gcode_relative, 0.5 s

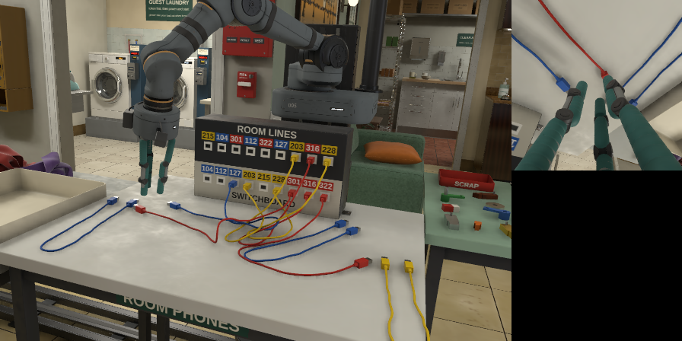R 545 -262 68, -11 -17 -98, 98 -17 -8, 30. Base. Camera 1434 292 396, -92 -30 -26, -32 94 5

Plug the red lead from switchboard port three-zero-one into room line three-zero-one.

G91 G1 X2.0 Y-8.4 Z-0.2 A7.1 B1.1 C-1.3 S29.7
